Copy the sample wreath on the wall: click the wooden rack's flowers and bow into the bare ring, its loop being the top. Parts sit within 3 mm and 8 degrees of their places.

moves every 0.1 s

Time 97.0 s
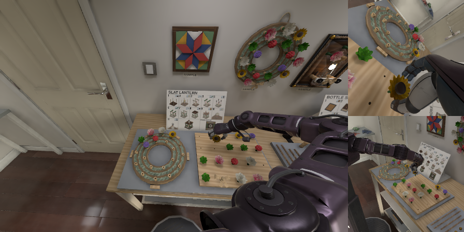C545 R561639347502599514401500516046t513509604i520569606m505568605r492535549l482534545e602558288 E474544

R449493489
R443498488
R440499488
R439499487
R439500486e483515522
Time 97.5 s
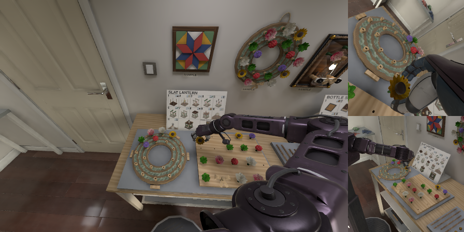C545 R537636342502599514401500516046t513509604i520569606m505568605r492535549l482534545e598563293 E474544

R439500486
R440499487
R440500486
R439499486
R440499487
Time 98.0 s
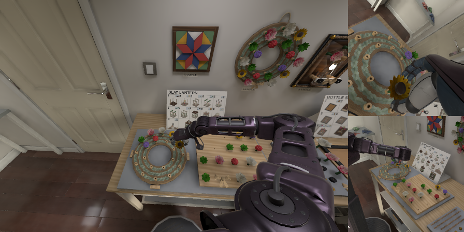C545 R505636335503599513401500516046t513509604i520569606m505568605r492535549l482534545e586572305 E474544

R439499487
R440500487
R440500487
R441500486e450520518
R440499486e447517516
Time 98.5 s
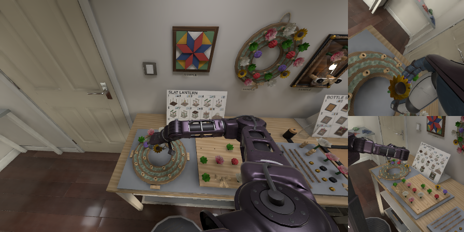C545 R477636329503599513401500516046t513509604i520569606m505568605r492535549l482534545e565583315 E474544

R442499487e447515512
R446499487e450514507
R453502489501501501500e455512503
R459507490
R468515492
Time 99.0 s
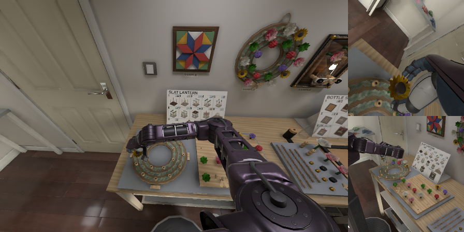C545 R453637324502599514401500517046t513509604i520569606m505568605r492535549l482534545e542590319 E474544

R476523493500500500500
R485525496
R493522497
R498515498
hold
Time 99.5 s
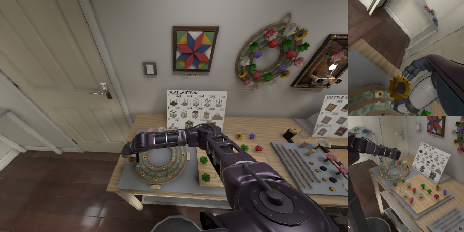C545 R446647322503599513401500517046t513509604i520569606m505568605r492535549l482534545e535596316 E474544

R499502499
hold
hold
hold
R500499499
hold
